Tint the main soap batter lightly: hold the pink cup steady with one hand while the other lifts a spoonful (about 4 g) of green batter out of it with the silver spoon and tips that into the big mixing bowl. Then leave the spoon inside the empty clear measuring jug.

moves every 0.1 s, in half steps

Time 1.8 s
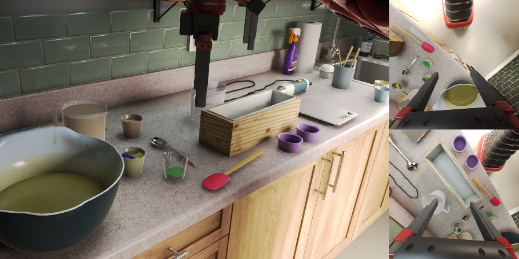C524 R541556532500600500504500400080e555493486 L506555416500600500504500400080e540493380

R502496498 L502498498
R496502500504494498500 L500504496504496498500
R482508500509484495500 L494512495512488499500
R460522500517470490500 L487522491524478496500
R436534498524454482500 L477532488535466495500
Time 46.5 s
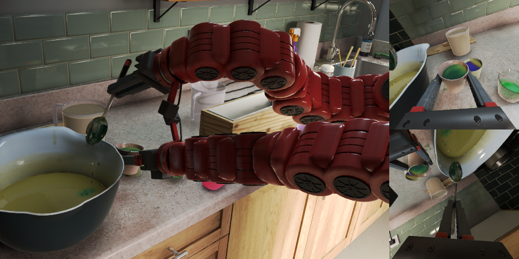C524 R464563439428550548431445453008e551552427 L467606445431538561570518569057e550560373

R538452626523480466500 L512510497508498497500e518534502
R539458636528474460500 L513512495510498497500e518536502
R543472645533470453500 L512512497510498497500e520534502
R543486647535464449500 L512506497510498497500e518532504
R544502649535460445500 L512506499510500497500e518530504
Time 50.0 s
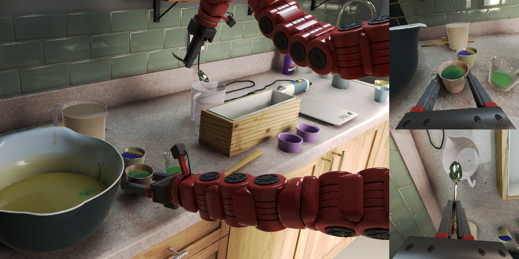C524 R498575541468592524538536415008e554529493 L473618444430531565568500573057e564582377

hold
hold
hold
hold
hold
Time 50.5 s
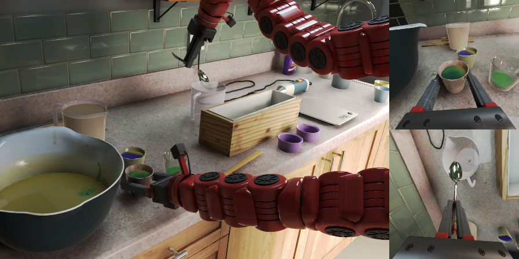C524 R498575541468592524538536415008e554529493 L473618444430531565568500573057e564582377

hold
hold
hold
hold
hold
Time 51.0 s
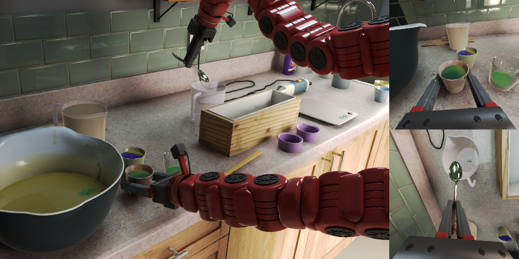C524 R498575541468592524538536415008e554529493 L473618444430531565568500573057e564582377

hold
hold
hold
hold
hold
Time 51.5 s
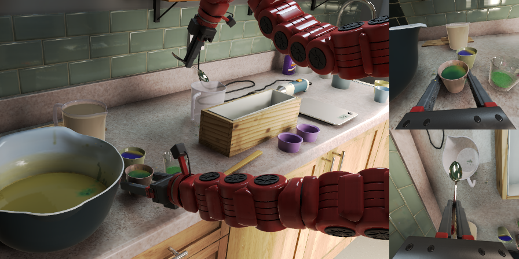C524 R498575541468592524538536415008e554529493 L473618444430531565568500573057e564582377

hold
hold
hold
hold
hold
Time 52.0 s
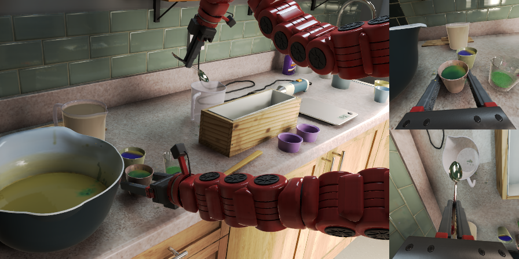C524 R498575541468592524538536415008e554529493 L473618444430531565568500573057e564582377

hold
hold
hold
hold
hold
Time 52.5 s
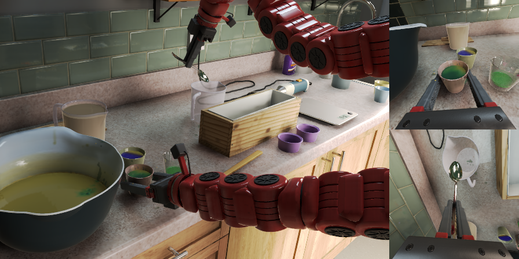C524 R498575541468592524538536415008e554529493 L473618444430531565568500573057e564582377

hold
R508506503498500504500 L504496498500500500523
R513514509493500507500
R522528518489500513500
R528536525484500517500
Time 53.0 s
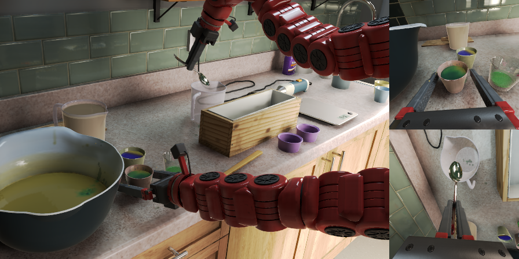C524 R499578543464591521537534413008e557531495 L473618444431531565568500573080e564581377

R533542531482500520500
R537548534482500522500 L504494496
R537554532482500522500 L511488491
R536560527482500520500 L519476486
R530562525484500517500e532530525 L526454480502502502500e541484512
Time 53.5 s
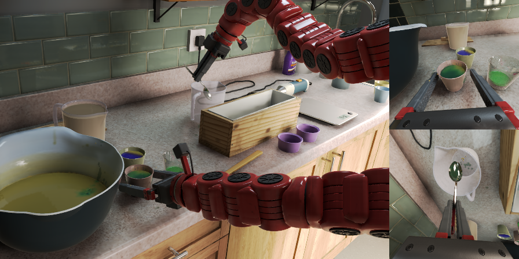C524 R506589549452587509533527410008e568538504 L475617443430531565568500573080e565581377

R524558518489500515500e532538525 L529438473e555486531
R519550514491500511500e524534520 L531436465e562490546
R517542512493500509500 L536444459500498498500e560492542
R513532507495500508500 L533456465e547492533
R512526505495500506516 L527466472e532494521
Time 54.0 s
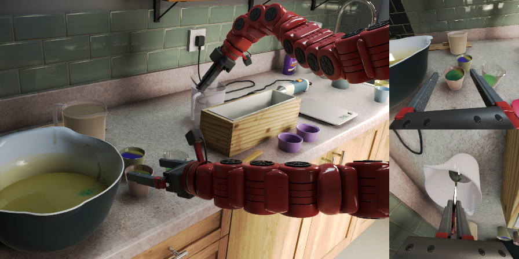C524 R509599552446584504531524408008e573544508 L481606437431531565568500573080e577578384

R508516501 L518476484e519498512
hold
hold
hold
L504496498
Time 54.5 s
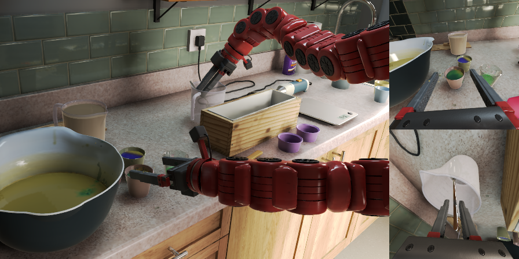C524 R509601553445584503531523408024e574545509 L482604435430531565568500573080e580578386

hold
hold
R508480497 L509482489498498504500e510502505
R514460495502500500500 L516464479495496506500e525500512
R511434489510492503500 L528442460491492511500e544496520
